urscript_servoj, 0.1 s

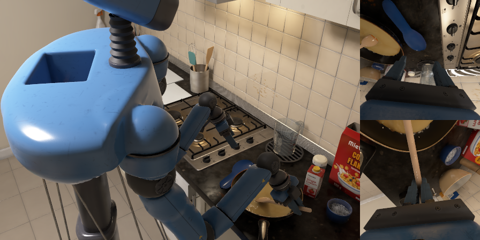R joints -33 18 102 -25 -95 83, 567 -7 144, 53 -15 -83, 73 57 37, 12. L joints 38 -2 134 19 -107 -30, 416 386 167, 49 -2 -87, 4 100 0, 70. Torso joints 789. Base. Camera 108 -810 1066, 6 84 -55, 100 -8 -2
servoj([-0.5834, 0.3061, 1.7721, -0.4370, -1.6571, 1.4525]) # right
rq_move(223) # right
servoj([0.6607, -0.0412, 2.3345, 0.3400, -1.8655, -0.5320]) # left
rq_move(65) # left
set_torso([0.789])
set_base([0.000, 0.000, 0.0000])

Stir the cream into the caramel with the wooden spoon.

servoj([-0.6121, 0.3708, 1.7098, -0.4882, -1.6226, 1.3509]) # right
rq_move(255) # right
servoj([0.6613, -0.0408, 2.3351, 0.3408, -1.8669, -0.5319]) # left
set_base([0.000, 0.000, 0.0002])
